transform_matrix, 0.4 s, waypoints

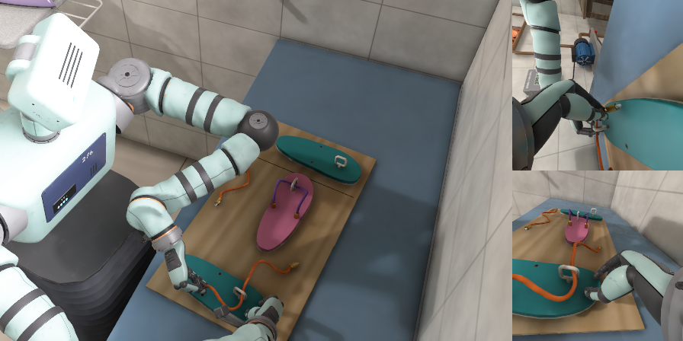R 564 5 838, -50 21 -84, 38 92 0, 10, tips 13 23 104, 13 56 105, 5 37 62. L 447 -19 861, 57 29 -77, -55 83 -9, 0, tips 12 -34 106, 13 -47 107, 6 -38 52. Base. Camera 768 -414 1874, -29 56 -78, 87 49 3
right matrix: -0.774 0.384 -0.503 0.564 0.324 0.923 0.206 0.005 0.544 -0.003 -0.839 0.838; gripper: 0.010; thumb: 0.013 0.023 0.104; index: 0.013 0.056 0.105; middle: 0.005 0.037 0.062
left matrix: -0.614 -0.550 0.566 0.447 -0.474 0.831 0.293 -0.019 -0.631 -0.088 -0.771 0.861; gripper: 0.000; thumb: 0.012 -0.034 0.106; index: 0.013 -0.047 0.107; middle: 0.006 -0.038 0.052
base: 0.000 0.000 0.000

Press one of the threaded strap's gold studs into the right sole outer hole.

right matrix: -0.775 0.383 -0.503 0.563 0.322 0.924 0.207 0.005 0.544 -0.001 -0.839 0.833; gripper: 0.014; thumb: 0.008 0.019 0.104
left matrix: -0.439 -0.683 0.584 0.453 -0.548 0.718 0.429 -0.017 -0.712 -0.132 -0.690 0.864; thumb: 0.016 -0.066 0.090; index: 0.020 -0.014 0.088
